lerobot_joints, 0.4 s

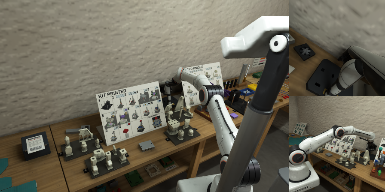R joints 4 60 45 9 50 -46, 906 28 38, -3 4 -100, 95 31 -1, 92, tips 22 -14 176, 22 138 179, 9 62 106, -14 57 94, -30 55 84. Torso joints 441. Base. Camera -382 518 853, 83 -22 -51, -22 -97 6
{"j1.pos": 3.6, "j2.pos": 60.3, "j3.pos": 45.3, "j4.pos": 9.1, "j5.pos": 49.9, "j6.pos": -46.0, "grip.pos": 68, "thumb_x.pos": 21.7, "thumb_y.pos": -13.7, "thumb_z.pos": 175.7, "index_x.pos": 21.8, "index_y.pos": 137.8, "index_z.pos": 179.4, "middle_x.pos": 8.7, "middle_y.pos": 61.7, "middle_z.pos": 105.6, "ring_x.pos": -13.7, "ring_y.pos": 57.0, "ring_z.pos": 93.8, "little_x.pos": -30.5, "little_y.pos": 55.1, "little_z.pos": 84.4, "t1.pos": 441.4, "forward.pos": 0.0, "left.pos": 0.0, "turn_left.pos": 0.0}

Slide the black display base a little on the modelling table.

{"j1.pos": 3.7, "j2.pos": 60.9, "j3.pos": 46.8, "j4.pos": 11.3, "j5.pos": 47.3, "j6.pos": -47.0, "grip.pos": 52, "thumb_x.pos": 21.4, "thumb_y.pos": 3.0, "thumb_z.pos": 176.4, "index_x.pos": 21.8, "index_y.pos": 130.7, "index_z.pos": 178.6, "middle_x.pos": 8.6, "middle_y.pos": 61.5, "middle_z.pos": 105.2, "ring_x.pos": -13.7, "ring_y.pos": 57.1, "ring_z.pos": 93.7, "little_x.pos": -30.3, "little_y.pos": 55.0, "little_z.pos": 84.3, "t1.pos": 440.3, "forward.pos": 0.0, "left.pos": 0.0, "turn_left.pos": 0.0}
